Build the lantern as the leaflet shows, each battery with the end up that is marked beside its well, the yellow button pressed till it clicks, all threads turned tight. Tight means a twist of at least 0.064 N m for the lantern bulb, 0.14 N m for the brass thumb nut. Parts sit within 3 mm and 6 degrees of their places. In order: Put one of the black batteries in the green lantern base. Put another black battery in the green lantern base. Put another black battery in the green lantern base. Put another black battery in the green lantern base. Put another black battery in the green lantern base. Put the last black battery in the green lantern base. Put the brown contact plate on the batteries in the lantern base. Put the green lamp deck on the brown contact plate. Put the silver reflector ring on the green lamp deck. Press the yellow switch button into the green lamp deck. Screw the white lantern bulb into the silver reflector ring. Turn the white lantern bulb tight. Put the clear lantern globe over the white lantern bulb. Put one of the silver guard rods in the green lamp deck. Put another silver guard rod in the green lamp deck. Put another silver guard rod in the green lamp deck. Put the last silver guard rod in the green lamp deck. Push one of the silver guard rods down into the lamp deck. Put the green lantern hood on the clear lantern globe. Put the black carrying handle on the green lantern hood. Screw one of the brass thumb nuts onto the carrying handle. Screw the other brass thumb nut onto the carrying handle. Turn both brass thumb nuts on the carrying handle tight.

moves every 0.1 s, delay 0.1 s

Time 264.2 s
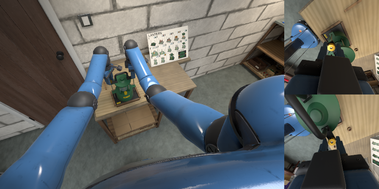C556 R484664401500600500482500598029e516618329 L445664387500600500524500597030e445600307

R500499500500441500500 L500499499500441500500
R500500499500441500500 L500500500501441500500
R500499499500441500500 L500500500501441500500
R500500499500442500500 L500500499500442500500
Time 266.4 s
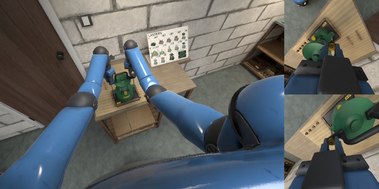C556 R484664401500600500402500522022e516618329 L445664387500600500420500560024e445600307

R500499500500559500500 L499500500500559500500
R501500500500559500500 L499500500500558500500
R501500500500558500500 L499500500500558500500
R501500500500559500500 L499500500500559500500
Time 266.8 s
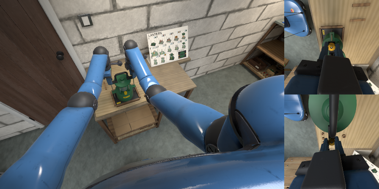C556 R483664401500600500456500590022e516618329 L445664386500600500497500600024e445600307

R501500500500559500500 L499500500500559500500
R501500499500559500500 L499500500500559500500
R501500499500559500500 L499500500500559500500
R501500499500559500500 L499500500500559500500
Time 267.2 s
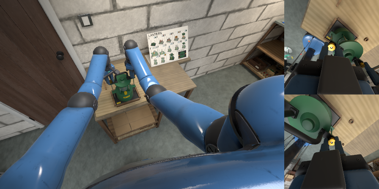C556 R484664401500600500543500590022e516618329 L445664386500600500576500565024e445601307

R501500499500559500500 L499500500501559500500
R501500499500559500500 L500500501501558500500
R500500499500559500500 L500500501500558500500
R500500499500558500500 L500500501500559500500
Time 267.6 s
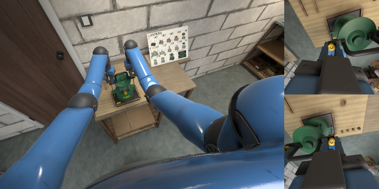C556 R484664401500600500599500512022e516618329 L445664386500600500596500471024e445600307

R500500499500558500500 L500500500500559500500
R500500499500559500500 L500500500501559500500
R500500499500559500500 L500500500500559500500
R500500499500559500500 L500500500500559500500
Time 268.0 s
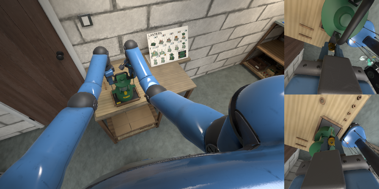C556 R484664401500600500579500439022e516618329 L445664386500600500547500412024e445601306

R500500499500559500500 L500500500500559500500
R500500499500559500500 L500500500500559500500
R500500499500559500500 L500500500500559500500
R500500499500558500500 L500500500500558499500
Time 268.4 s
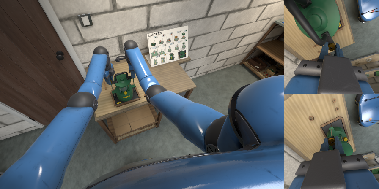C556 R484664401500600500502500400022e516618329 L445665386500600500460500408024e445600307

R500500500500558500500 L500500500500558499500
R500500500500555500500 L500500500500555500500
R500499500500534500500 L500500500500534500500
R500499500500512500500 L500500500500512500500
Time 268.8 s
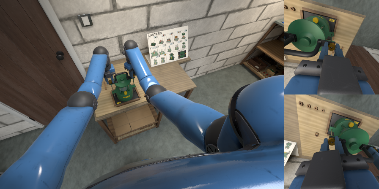C556 R484664401500600500421500438022e516618329 L445665386500600500403500477024e445600307

hold
hold
R500499500500500500510 L500500500500500500510
R500499500500500500507 L500500500500500500506
hold
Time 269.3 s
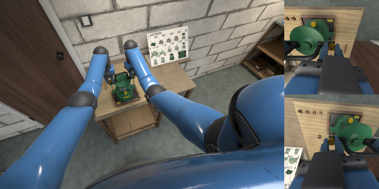C556 R484664401500600500419500442022e516618329 L445665386500600499402500481024e445600307

hold
hold
hold
R500500499500496500500 L500499499500496500500
